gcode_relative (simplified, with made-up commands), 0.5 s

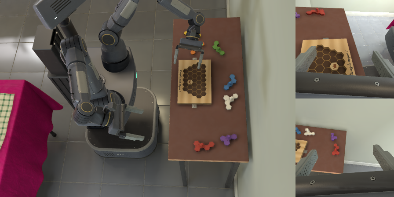R 299 -398 1159, 85 1 -52, 12 -98 18, 110. L 464 30 894, -20 -87 -44, -98 21 4, 110. Base. Camera 519 -868 2386, -14 42 -89, 99 7 -13

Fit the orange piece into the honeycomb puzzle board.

T1 G91 G1 X32.1 Y31.0 Z-24.0 A0.4 B-0.1 C2.1 S61.5
T2 G91 G1 X8.5 Y42.9 Z-12.5 A3.4 B-0.9 C3.2 S65.8
